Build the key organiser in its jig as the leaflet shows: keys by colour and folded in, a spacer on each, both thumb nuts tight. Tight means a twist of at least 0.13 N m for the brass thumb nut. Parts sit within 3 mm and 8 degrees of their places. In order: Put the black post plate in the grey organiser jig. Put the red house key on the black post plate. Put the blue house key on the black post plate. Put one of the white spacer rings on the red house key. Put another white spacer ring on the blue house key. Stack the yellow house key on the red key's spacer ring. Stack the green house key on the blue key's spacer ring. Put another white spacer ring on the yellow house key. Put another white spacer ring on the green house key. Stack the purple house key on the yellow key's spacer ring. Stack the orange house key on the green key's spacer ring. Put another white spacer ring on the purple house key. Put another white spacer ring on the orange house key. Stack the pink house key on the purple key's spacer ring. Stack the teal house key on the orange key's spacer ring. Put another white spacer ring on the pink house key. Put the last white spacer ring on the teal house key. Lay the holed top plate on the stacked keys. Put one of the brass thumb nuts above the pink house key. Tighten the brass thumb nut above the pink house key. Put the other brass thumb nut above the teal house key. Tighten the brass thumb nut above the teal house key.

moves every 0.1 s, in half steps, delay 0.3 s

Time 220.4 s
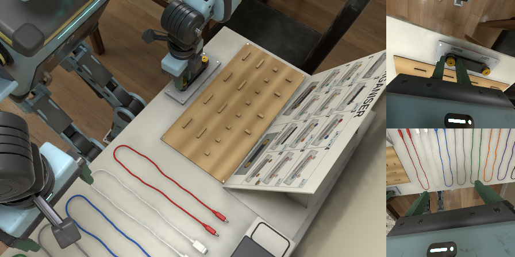C562 R457637286501600499446500416110e389617271 L503695386501600500535500594026e546629449

L500500500502388500500
L500502500500388500500e500498500
L500500500500388500500
L500498500500388500500
L500498500500390500500e500498502
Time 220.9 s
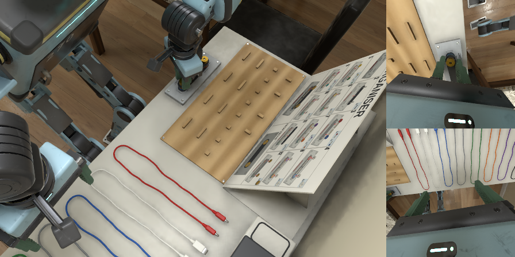C562 R457637286501600499446500416110e389617271 L503695386501600500436500577026e546629449

L500500502502390501500
L500500500502388501500
L500500500500388500500e500498502
L500500500500388500500
L500500500500388500500
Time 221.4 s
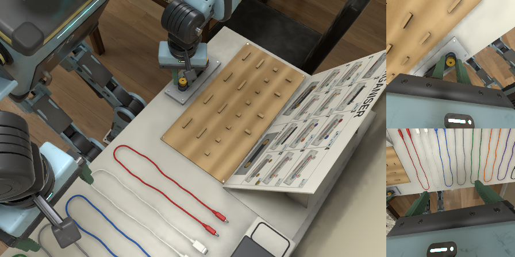C562 R457637286501600499446500416110e389617271 L503695386501600500400501493026e546629449

L500500500500388500500e500498500
L500500500500390500500
L498500500500388502500
L498500500500388502500e497496497
L500500500502396500500
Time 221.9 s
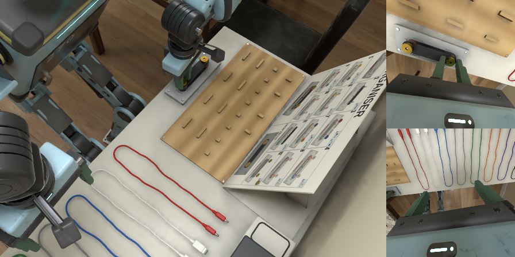C562 R457637286501600499445500416110e389617271 L503695386501600500467500406026e546629449

L501500498500436500500
L500502498500478500488
L500500500500496500500
hold
hold
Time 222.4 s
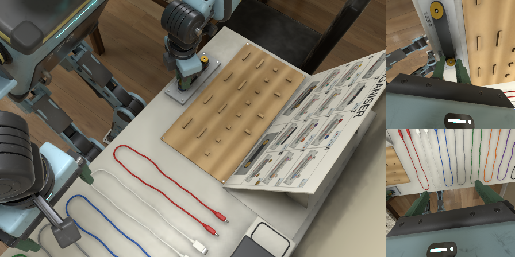C562 R457637286501600499445500416110e389617271 L503695386501600500545500411026e546629449

hold
hold
L500500500500548500490
L500500500500594500500e500498498
L500500500498610500500
L500500500498612500500
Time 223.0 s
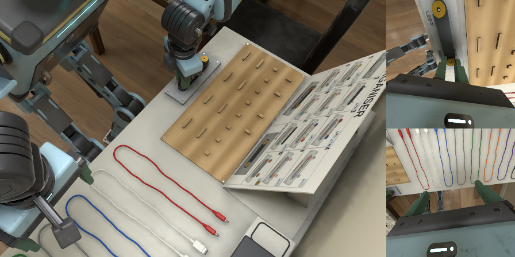C562 R457637286501600499446500416110e389617271 L503695386501600500534500406019e546629448

L500500500498612500500e500500502
L500502500500612500500
L500502500500610500500e500498498
L500500500498612500500
L500500500498612500500
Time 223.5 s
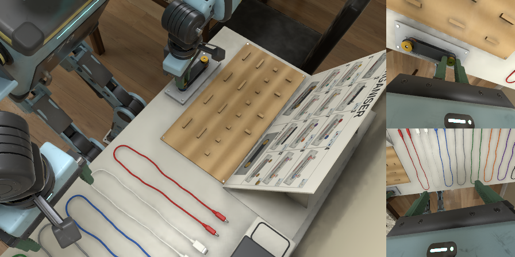C562 R457637286501600499446500416110e389617271 L503695386501600500435501424019e546629448

L500500498498612500500e500500500
L500500498498612500500
L500500498498612500500e500496502
L500500498498612500500
L500500498498612500500
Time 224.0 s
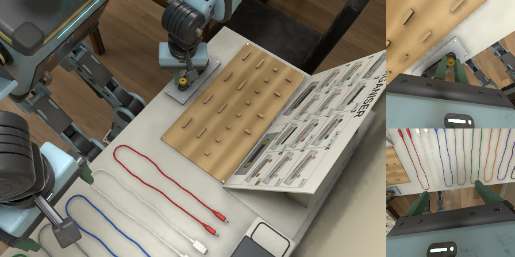C562 R457637286501600499446500416110e389617271 L503695386501600501402501519019e546629449

L500500498498612500500e500498500
L500500498498612500500
L500500498498610499500
L500500498498612500500e500500500
L500500498498612500500
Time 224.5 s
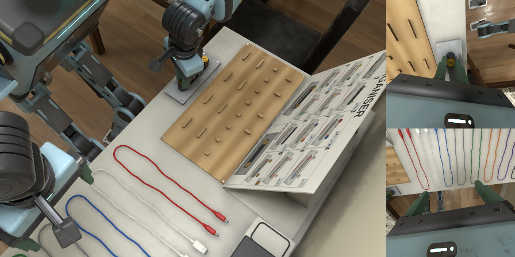C562 R457637286501600499446500416110e389617271 L503695386501600501459500591019e546629449

L498500500498612500500
L498500500498612500500e500502502
L500502500498612500500
L500502500498612500500e498496499
L500500500498612500500
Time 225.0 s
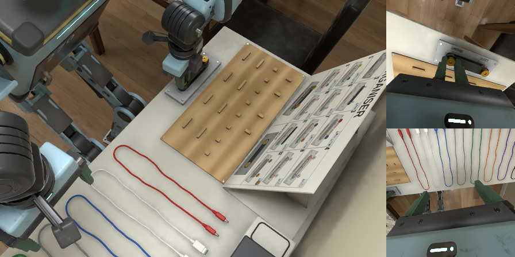C562 R457637286501600499446500416110e389617271 L503695386501600500567499574019e546629448

L500500500500610500500
L500500500500602500510
L500500500500564500507e500500498
L500500500500524500500
hold
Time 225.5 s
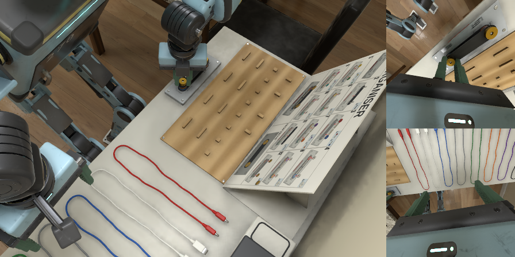C562 R457637286501600499446500416110e389617271 L503695386501600500598499480027e546629448

L500500500
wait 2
L500500500500452500500
L500500500500406500500e500496502
L500500500500390500500
L500500500500388500500
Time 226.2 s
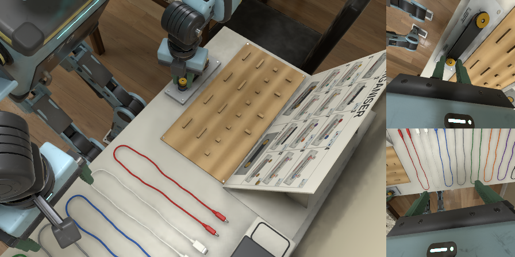C562 R457637286501600499446500416110e389617271 L503695386501600500597499474026e546629448

L500500500500388500500e500498500
L500500500502388500500
L500500500502388500500
L500500500500388500500e500496502
L500500500500388500500
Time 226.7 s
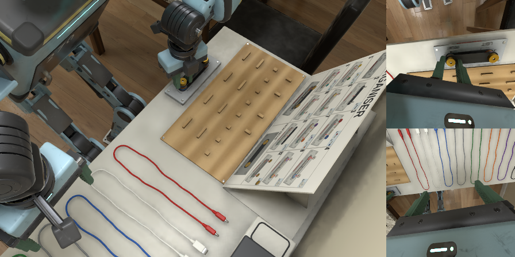C562 R457637286501600499446500416110e389617271 L503695386501600500571499570026e546629448

L500500500500390500500
L500500500500390502500
L500498500500388502500e501498504
L500500500502388500500
L500500500502388500500
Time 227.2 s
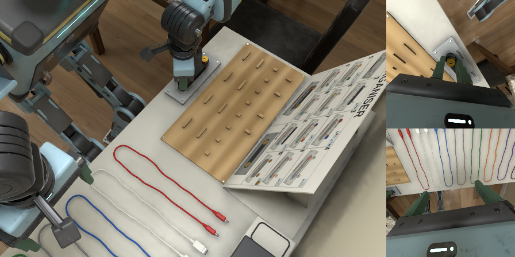C562 R457637286501600499446500416110e389617271 L503695386501600500474500596026e546630449

L500500500500388500500e500498502
L500500502500388500500
L500500500500388500500
L500500500500388502500e498496499
L500500500502388501500
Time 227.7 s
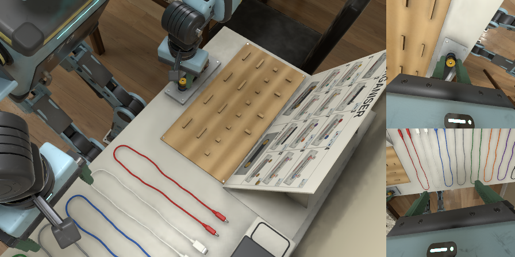C562 R457637286501600499446500416110e389617271 L503695386501600500403501524026e546629449

L500500500502388500500
L498500500500388500500
L498500500500390500500e500500500
L500500500500388500500
L500498500500388500500e500498502
